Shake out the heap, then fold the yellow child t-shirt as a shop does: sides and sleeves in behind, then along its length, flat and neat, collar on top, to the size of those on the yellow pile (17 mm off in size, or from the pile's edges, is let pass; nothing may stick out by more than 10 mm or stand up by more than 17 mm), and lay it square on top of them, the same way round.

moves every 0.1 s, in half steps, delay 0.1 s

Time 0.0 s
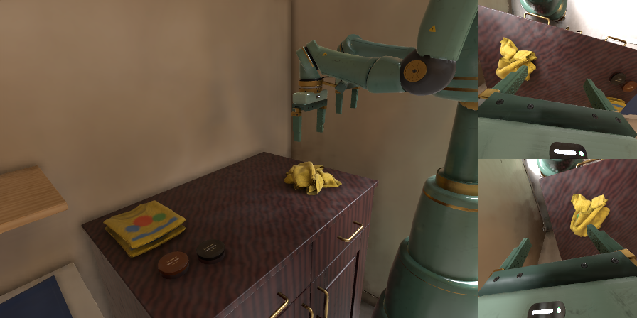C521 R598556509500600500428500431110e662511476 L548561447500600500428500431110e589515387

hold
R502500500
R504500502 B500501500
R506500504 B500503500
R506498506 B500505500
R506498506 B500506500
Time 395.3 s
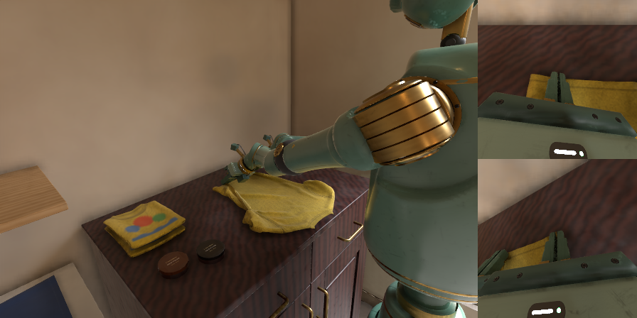C521 R504620527436565541570526567003e607578480 L476620500434564540569529566003e530564410

L504498504508500492500
L506498504508500492500
L510500508510500490500
L516500514510500490500
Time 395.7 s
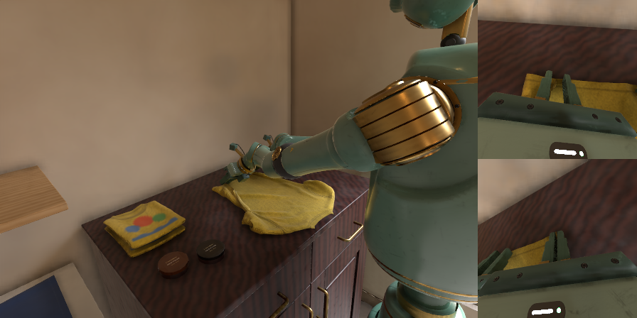C521 R504620527436565541570526567003e607578480 L477620501438565543570522568022e528566409

L520502518510500490500
L520500518510500492500
L512500510506500494500
hold
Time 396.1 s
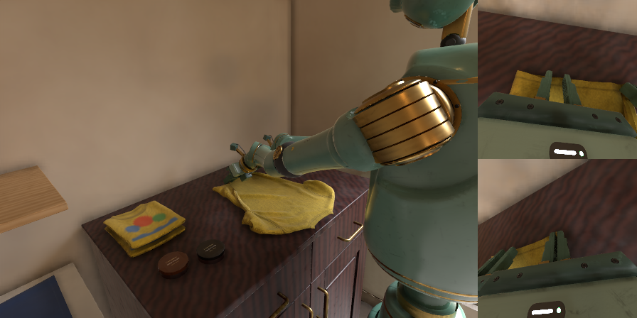C521 R504620528436565541570526567003e607578480 L481620504442566548571512569022e529565410

hold
hold
L506486498506500496517
L510470496510500492500
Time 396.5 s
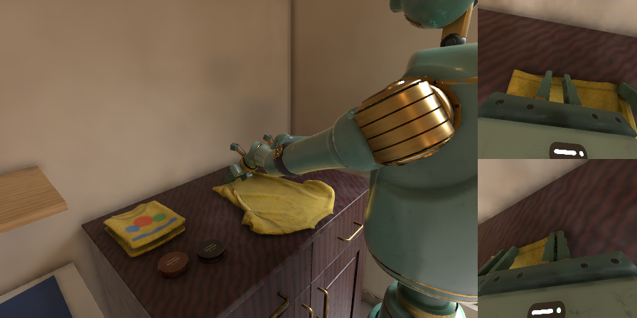C521 R504620527436565541570526567003e607578480 L481620505443567548572511569022e529565410

L508462494510500490500
L510462492510500488500
L509468478508492482500
L509474462505484476500
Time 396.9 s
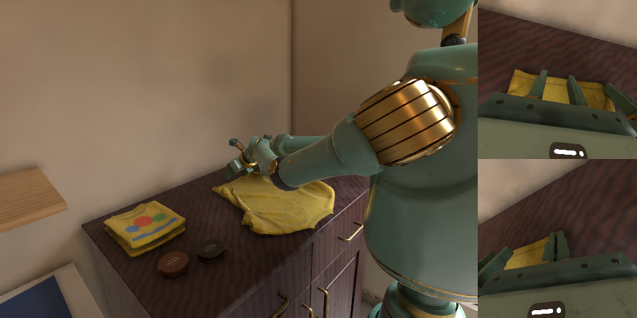C521 R504620527436565541570526567003e607578480 L483614504448567553572501569039e525572403

L507474454503478472500
L509476452503478472500e516528482
L509476452503478472500
L509476452503478472500
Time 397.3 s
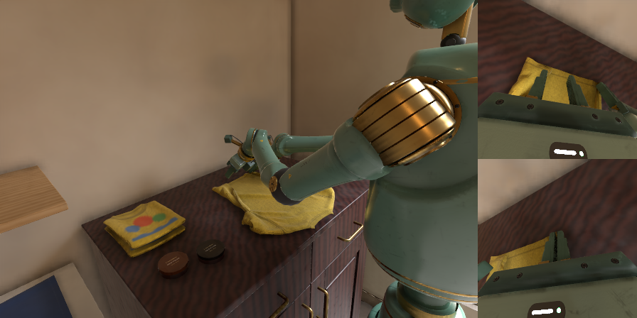C521 R504620527436565541570526567003e607577480 L485608495455574549561485578039e526579398

L509476454503478470500
L509476454501478470500
L509476454501478470500e516510498
L511476454501478472500e508508496
